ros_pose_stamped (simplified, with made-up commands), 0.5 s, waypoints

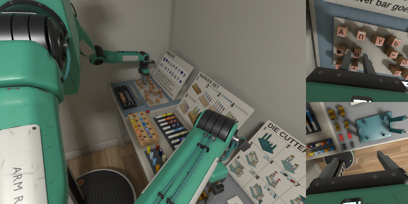R 405 -423 267, 0 0 -100, 0 -100 0, 110. L 553 584 38, 0 0 -100, 6 -100 0, 32. Base. Camera 187 -626 740, 28 76 -59, 94 -34 1
right_pose: {position: {x: 0.4051, y: -0.4235, z: 0.2668}, orientation: {x: -1.000, y: 0.000, z: 0.001, w: 0.001}}
right_gripper: {position: 0.1100}
left_pose: {position: {x: 0.5534, y: 0.5844, z: 0.0378}, orientation: {x: -1.000, y: -0.030, z: 0.001, w: 0.001}}
left_gripper: {position: 0.0320}
base: {forward: 0.0000, left: 0.0000, turn_left: 0.000}

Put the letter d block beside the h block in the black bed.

right_pose: {position: {x: 0.4049, y: -0.4234, z: 0.2668}, orientation: {x: -1.000, y: 0.000, z: 0.000, w: 0.001}}
left_pose: {position: {x: 0.5534, y: 0.5850, z: 0.0288}, orientation: {x: -1.000, y: -0.030, z: 0.002, w: 0.001}}
left_gripper: {position: 0.0000}
